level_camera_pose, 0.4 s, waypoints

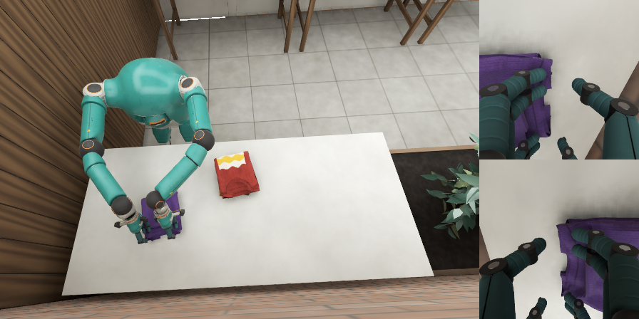R -464 1105 161, 7 94 -33, -21 34 92, 32, tips 0 -25 145, 12 24 147, -12 24 147. L -339 1102 176, 6 93 -35, 21 -36 -91, 31, tips 0 25 146, 12 -24 147, -12 -23 146. Base. Camera 1963, -3 90 43, 100 4 0
R384776290507594467479534592032t500500500i500500500m500500500 L415775294506593465521464409031t500500500i500500500m500500500 B500500500

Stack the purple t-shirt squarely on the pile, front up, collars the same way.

R384769291507595470479531593034i500501500 L415768294506594468521467408034t500501500m500499500
